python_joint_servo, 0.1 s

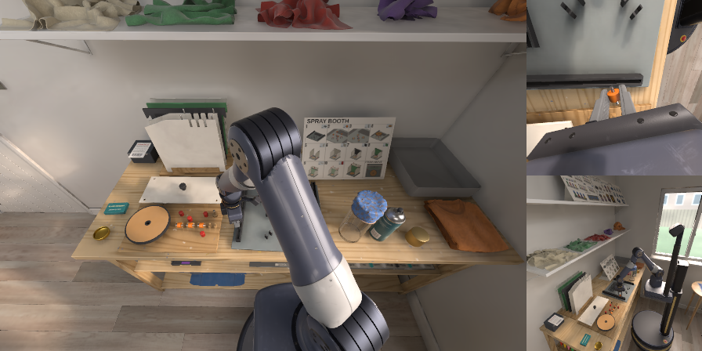R joints -36 50 91 3 42 -70, 409 261 69, -6 -1 -100, -97 -24 6, 20. Torso joints 583. Base. Head 0 49. Camera 19 155 786, 66 0 -75, 0 -100 0
arm.servo_j([-0.623, 0.877, 1.591, 0.048, 0.728, -1.226])
arm.gripper.move(0.020)
torso.move(0.583)
base.move(0.000, 0.000, 0.000)
head.move(0.001, 0.849)

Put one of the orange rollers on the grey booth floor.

arm.servo_j([-0.542, 0.842, 1.665, 0.048, 0.695, -1.414])
arm.gripper.move(0.010)
